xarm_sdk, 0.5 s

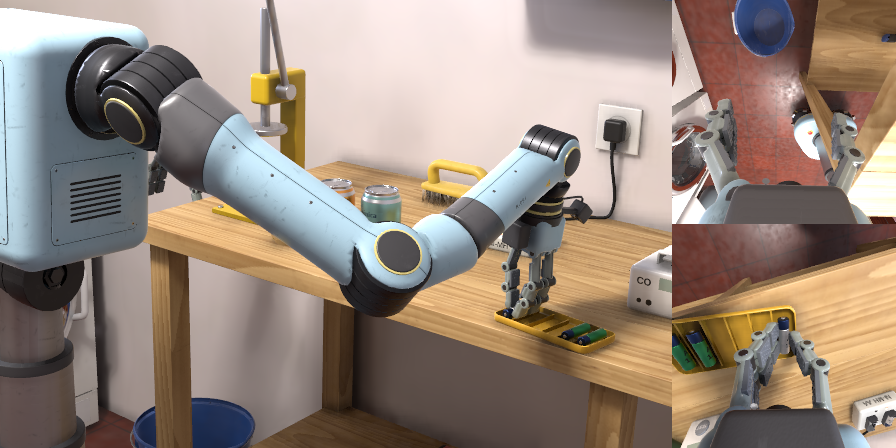R 458 -520 19, 3 14 -99, 20 97 14, 13. L 614 357 -28, 0 0 -100, 0 -100 0, 104. Camera -864 -1248 595, 74 60 -30, 63 -78 2
right.set_servo_cartesian([458.3, -519.7, 18.6, 172.0, 0.0, 168.3])
right.set_gripper_position(103)
left.set_servo_cartesian([614.0, 356.5, -28.4, 180.0, 0.0, 0.0])
left.set_gripper_position(850)

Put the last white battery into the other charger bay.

right.set_servo_cartesian([484.8, -495.8, 49.0, 172.1, 5.5, 145.0])
right.set_gripper_position(68)
left.set_servo_cartesian([614.1, 356.5, -28.4, 180.0, 0.0, 0.0])
